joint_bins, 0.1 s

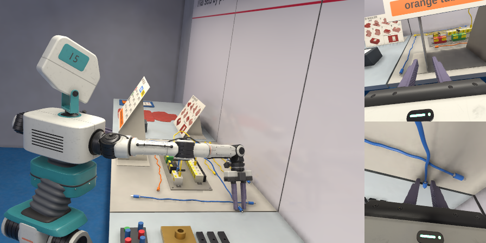R joints 106 73 -122 42 -97 89 -73, 313 -782 16, -31 -27 -91, 65 -76 0, 32. L joints 67 50 -73 72 -30 37 -81, 670 168 92, 52 -82 -24, -84 -54 0, 44. Torso joints 293. Base. Camera -1082 -950 752, 91 33 -25, 36 -93 11

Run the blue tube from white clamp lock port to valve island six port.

128 128 128 128 128 128 128 0 128 128 128 128 128 128 128 87 128 128 128 128
